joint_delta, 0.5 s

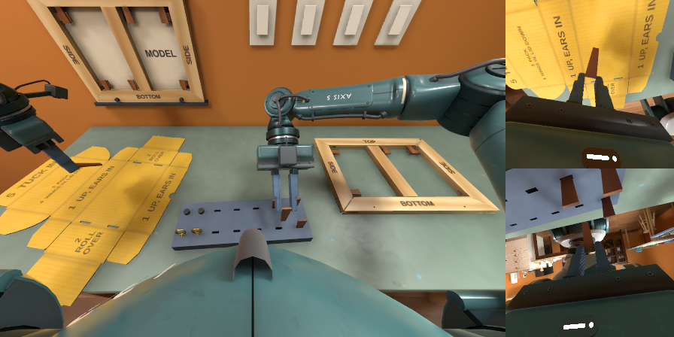R joints 100 23 -107 96 -33 98 66, 287 -67 914, -80 -3 -60, 4 -100 0, 19. L joints 130 82 -118 107 -81 99 -6, 381 428 936, 0 0 -100, -50 -87 0, 19. Torso joints 288. Base. Head 0 47. Camera 109 0 1215, 68 0 -73, 0 -100 0

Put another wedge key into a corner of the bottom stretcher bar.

R624754487649394436601481 L500500500500500500500481 B500500500
